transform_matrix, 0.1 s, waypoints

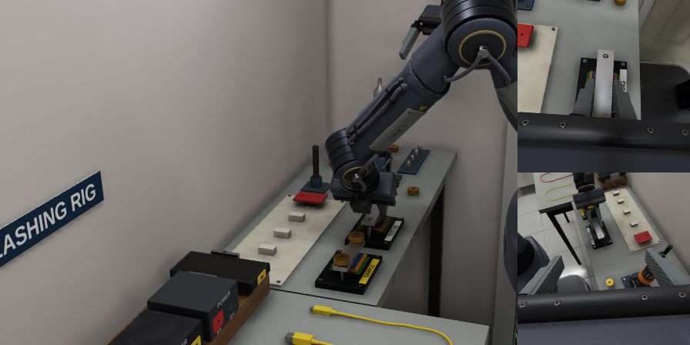R 360 -114 289, 23 78 -59, 96 -27 1, 110. L 406 152 54, 0 -71 -71, -100 0 1, 23. Camera 69 1428 619, 38 -86 -35, -92 -39 -5
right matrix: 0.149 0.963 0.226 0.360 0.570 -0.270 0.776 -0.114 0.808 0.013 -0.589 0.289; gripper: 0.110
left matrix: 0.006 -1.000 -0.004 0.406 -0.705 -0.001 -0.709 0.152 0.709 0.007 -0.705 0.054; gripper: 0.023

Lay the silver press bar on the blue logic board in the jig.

right matrix: 0.148 0.963 0.226 0.360 0.570 -0.270 0.776 -0.114 0.808 0.014 -0.588 0.289
left matrix: 0.006 -1.000 -0.003 0.406 -0.706 -0.002 -0.709 0.153 0.709 0.007 -0.706 0.045; gripper: 0.018
